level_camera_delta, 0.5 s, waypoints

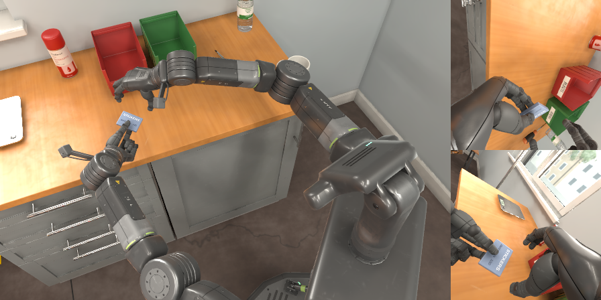R -278 736 713, -28 95 16, -93 -31 21, 74, tips 15 2 125, 24 91 125, 6 91 125, -10 40 65, -21 39 58. L -306 783 660, 27 -7 96, 29 -95 -15, 4, tips 15 -37 124, 24 -56 126, 6 -56 125, -10 -41 58, -22 -41 52. Camera 902, -2 81 59, 100 3 0

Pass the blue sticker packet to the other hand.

R500499501500500500499t500494500i496507501m499477491r500500501l500500501 L500500500500500500496t501493499i499503499m500504499r500500500l500500500
